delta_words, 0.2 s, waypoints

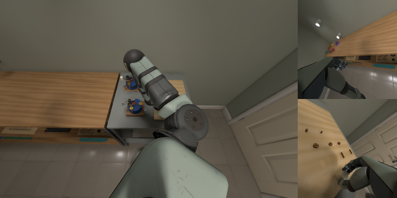R 150 680 346, 0 100 0, 97 0 26, 20, tips 12 22 104, 20 54 106, 5 55 105, -8 35 48. L -533 312 -29, 0 100 0, 81 0 -59, 81, tips 13 10 103, 18 -89 104, 3 -89 105, -11 -90 102. Base. Head -54 55. Camera 734, 0 82 57, 100 0 0

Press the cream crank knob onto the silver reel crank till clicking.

R left 29 up 29 away 2 ccw 7 close 15t501509498i499495498m500497499r500500499 L left 1 near 1 tipaway 0 B500500500 E503499
